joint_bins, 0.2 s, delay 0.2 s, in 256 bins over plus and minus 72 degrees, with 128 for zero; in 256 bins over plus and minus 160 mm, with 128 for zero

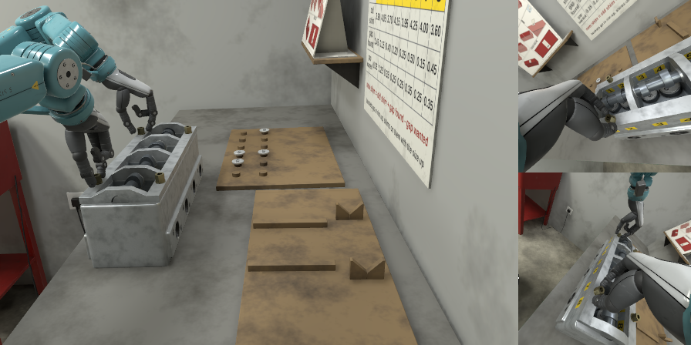R joints 118 39 -90 103 112 -61 -15, 496 -69 149, 0 0 -100, 22 97 0, 10, tips 15 29 124, 15 65 125, 7 43 74. L joints 138 47 -112 118 76 -80 87, 535 218 150, 0 0 -100, -96 -30 0, 11, tips 15 -29 124, 15 -65 125, 7 -44 74. Torso joints 206. Base. Camera 702 -809 430, 9 92 -38, 99 -12 -4

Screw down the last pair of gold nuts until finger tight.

127 113 130 105 138 100 86 27 128 128 128 128 128 128 128 128 128 129 113 122 111 146 114 161 29 128 128 128 128 128 128 128 128 128 127 128 128 128
